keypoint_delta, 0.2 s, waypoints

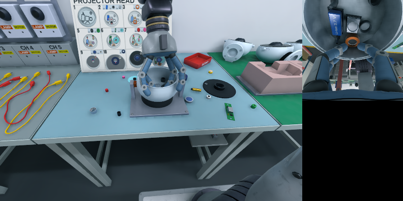R 32 221 293, 10 90 -43, 98 0 22, 23, tips 18 -20 147, 18 20 147, -18 46 147, -18 -46 147. Base. Head -4 43. Camera 1071, 0 68 73, 100 0 0

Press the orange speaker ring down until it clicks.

R501506499504499502495499500i500500500m500500500r500500500 B500500500 E499500
